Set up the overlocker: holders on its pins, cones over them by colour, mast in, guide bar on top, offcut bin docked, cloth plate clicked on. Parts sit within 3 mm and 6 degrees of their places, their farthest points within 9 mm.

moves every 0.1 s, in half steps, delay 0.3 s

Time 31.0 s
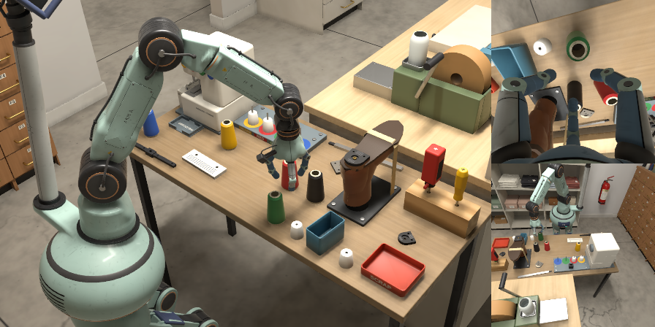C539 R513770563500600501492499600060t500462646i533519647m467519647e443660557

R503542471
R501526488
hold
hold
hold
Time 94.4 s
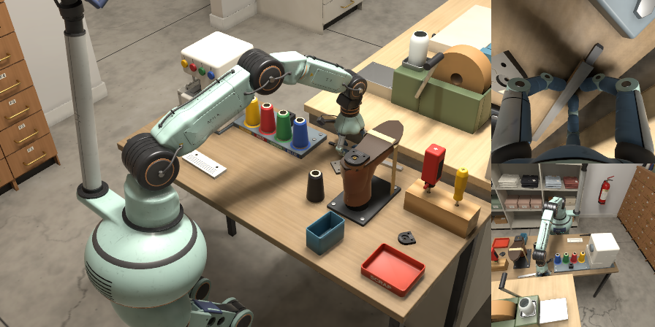C539 R564805638500600501560499580022t500479632i515509632m484509632e497705598

Rt500503499i497498498m504498498
Rt500510495i490494492m512493492
Rt500516491i484490486m519489486
Rt500516491i485489486m516490487
R500502500t500517491i489487489m511489491
R500504500t500518490i490487490
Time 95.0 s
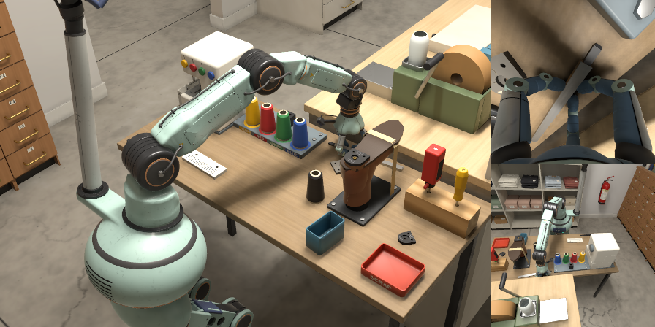C539 R564805638500600501560500580014t500480631i509508630m489508629e497705598

Rt500517490m510488491
Ri490486489
hold
Rt500517489i491485488m509487490
hold
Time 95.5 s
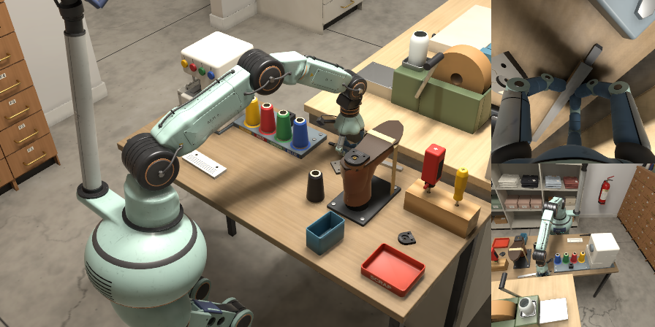C539 R564805638500600500560500580011t500480632i505508629m493508629e497705598

hold
R501482502
R502462504500502500500i492485489m508487491
R504434507499504498500
R505412511499506498500
R507396514500508500500t500518487i493485489m507487491
R506394517500510500500
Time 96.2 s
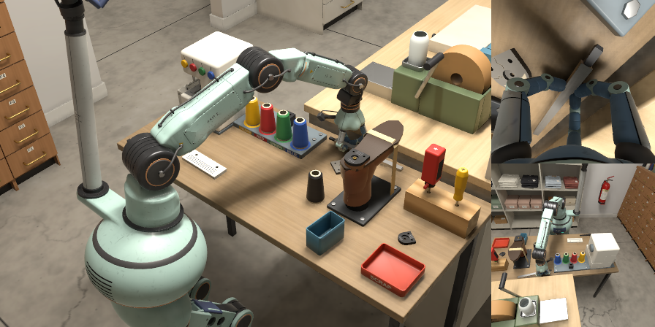C539 R564798638500600500562500579010t500480632i506508630m493508629e496702597

R506396517500510500500
R505394518500510500500i494484490m506486491
R500394518500510500500
R497396520500512500500
R490402528500518500500t500518486m504486492
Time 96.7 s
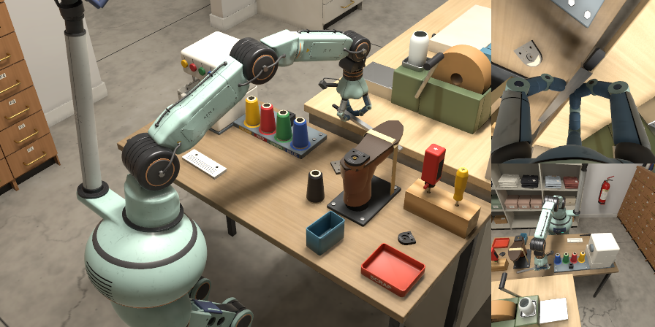C539 R566769643501600501568499573010t500480632i506507630m493507629e493695596

R480410535500526500500
R469436536500532500500t500519486i495484491
R463458537502534499500
R461472533504536498500
R461480529505536497500t500519485i496483491m503486492
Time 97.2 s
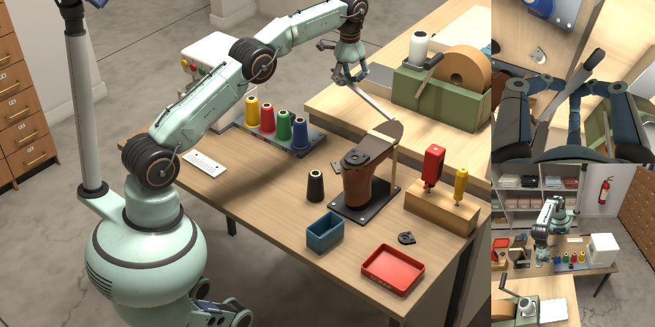C539 R562745649501600501580499561010t500480632i506507630m493507629e492697599

R461484525507536496500
R460488523509536495500
R463488519511534495500i497483492m502485493
R464486518511534495500
R465486516512534494500
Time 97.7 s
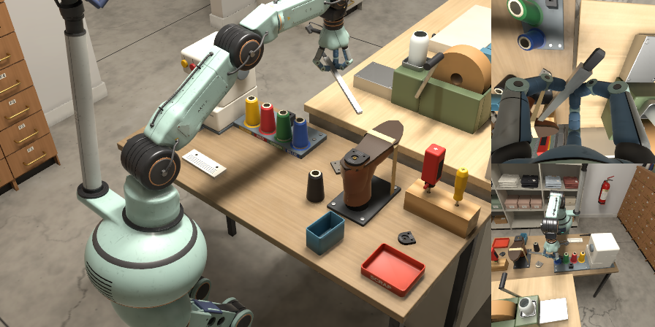C539 R551739658504600505595495530010t500480632i506507630m493507629e484687600

R465488516515532494500
R466488513518530495500
R468488512520530494500
R470486511521530494500
R471486510523528493500
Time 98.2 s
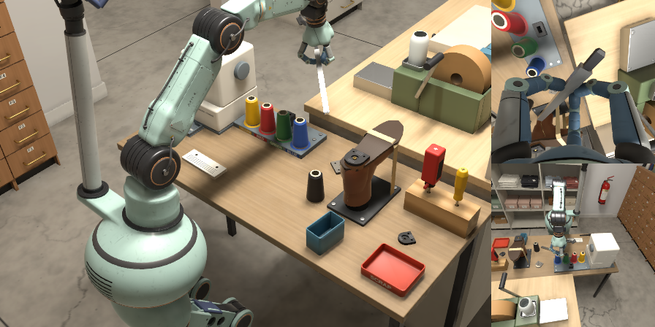C539 R541736663513598516599488495010t500479632i506507630m493507630e470670594

R472486507525526492500
R472488507526524493500
R474488507526524493500
R475488508528522493500
R477488507529520492500
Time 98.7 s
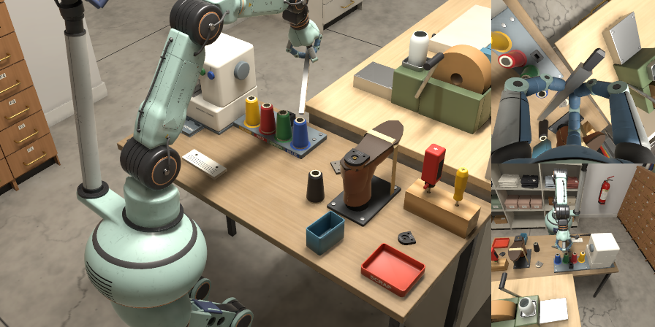C539 R535733666525592531594486468010t500479632i506507630m493507630e461661587

R476490506530520493500
R478490505530518493500t500520484i497484492m501485494
R478492505531516491500
R480494506532514488500
R482494505530512489500
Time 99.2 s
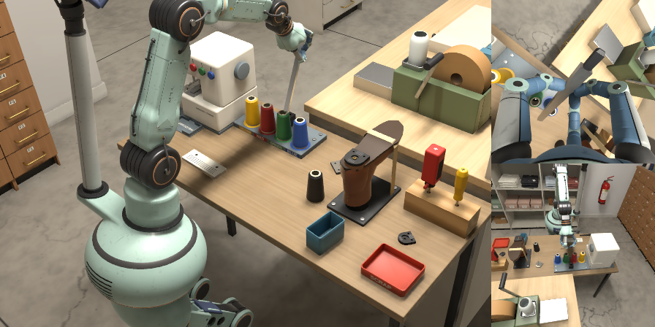C539 R528730668538579548584492447010t500479632i506507630m493507630e450653579

R484496504527510491500
R487500505522506491500
R490502503520506490500
R488502504521508489500
R487506505526508485500
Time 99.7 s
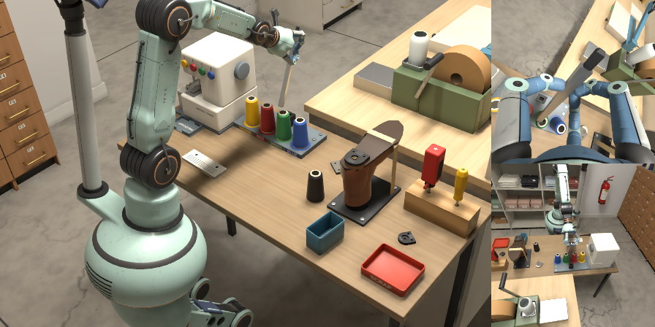C539 R524728670552557563577501436010t500479632i506507630m493507630e444650573

R484512504528508481500
R484518504529506478500
R487526505526506476500
R489538505522508473500
R492542502517508476500
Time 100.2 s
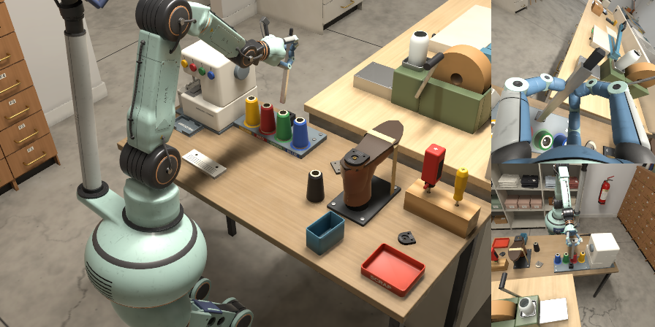C539 R521729671563535569573505431010t500479632i506507630m493507630e444650574

R494538501512504480500t500520483
R497524499507502487500
hold
hold
hold
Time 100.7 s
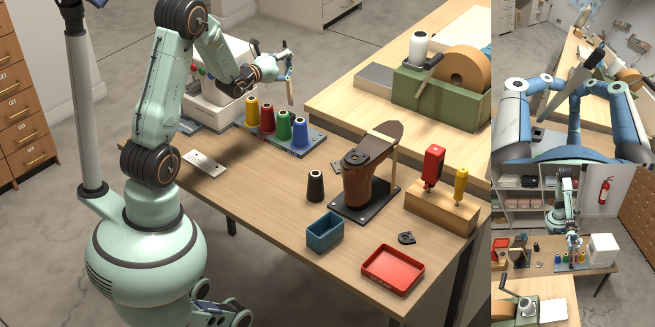C539 R519739672571510569569502428010t500479632i506507630m493507630e452659590

hold
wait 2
R502500499493500504500
R504500498488500508500
R504500495485500510500
R502502495485500510500t500521483m500485495
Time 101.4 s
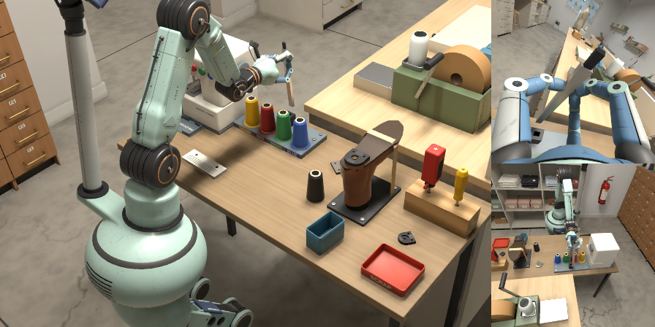C539 R519739671571512569569501428010t500479632i506507630m493507630e452658590

hold
R502498499
hold
hold
hold
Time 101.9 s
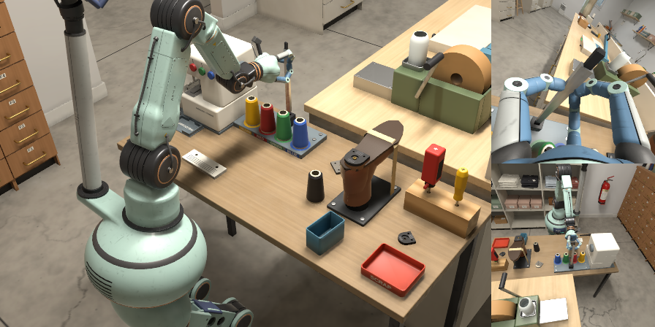C539 R520739671570522568569499428010t500479632i506507630m493507630e450656585

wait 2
R499502498499500503500
R497506499
R497508499498498501500
R500510500
R502512499
R500512500
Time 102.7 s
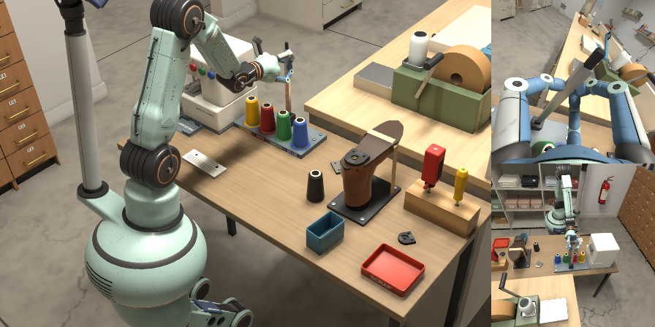C539 R520740670570523568570499428010t500479632i506507630m493507630e450656585

R498512501
R498510501
R500510500
R500514500
R500516500
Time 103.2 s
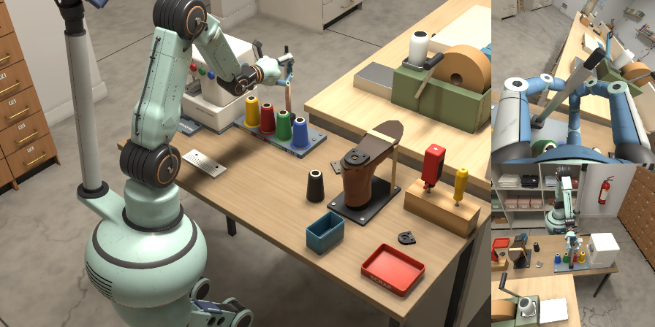C539 R520743670570523568570499429010t500479632i506507630m493507630e451657587

R500518500
R499518498
R499518498
R500518500
R500518500
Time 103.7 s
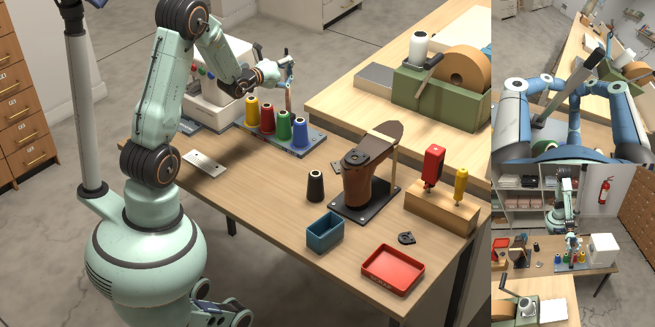C539 R520745671570523568570499429010t500479632i506507630m493507630e452658589

R500518500
R500518500
R500518500
R500518500
R499518498
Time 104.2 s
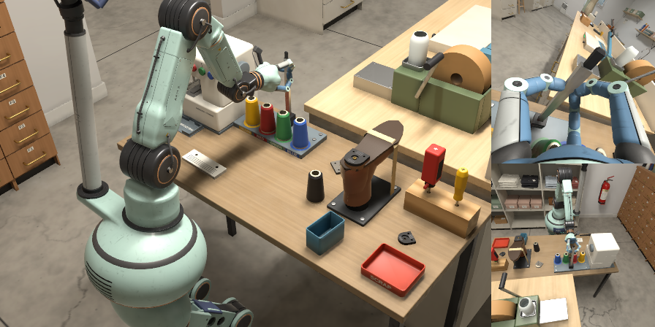C539 R520749671570523568570499429010t500479632i506507630m493507630e454660591

R499518498
R500518500
R500514500
R500500500
hold
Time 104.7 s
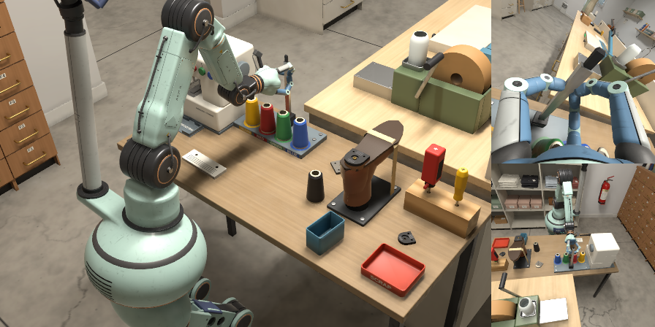C539 R519751670570523568570499429010t500479632i506507631m493507630e455661593

R500500500500500500500
hold
hold
hold
R500502500t500514490i496491494m501492496
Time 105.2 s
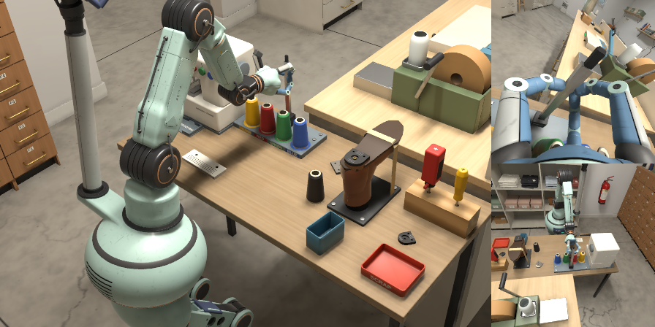C539 R519751670570523568570499429010t500479632i506507631m493507630e455661593

Rt500504498i499497499m500498499
Rt500498500i501501500m499501500
R499500498t500496500i503502500m497502500
R486496487498500501500t500494500i509504501m492504501
R471488474497498504500t500485502i523511502m481510503
R455476465496496509500t500487505i522510505m480509506
R441470460493492513500t500493503i515507505
R437484469487488518500t500500501i506502503
